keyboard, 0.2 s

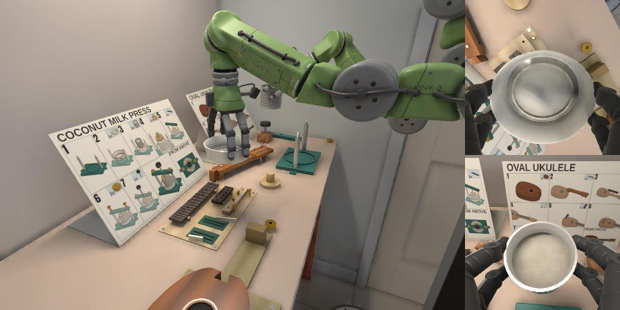R 144 169 972, -74 62 27, 35 0 94, 70, tips 18 -45 146, 18 41 146, -18 41 147, -18 -45 147. L -16 241 620, 1 100 1, 43 0 -90, 109, tips 18 64 148, 18 -61 147, -18 -60 147, -18 60 147. Base. Camera 440, 0 40 92, 100 1 0

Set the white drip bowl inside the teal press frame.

R> a1 x15 L> x15 B -14 -54 0.2
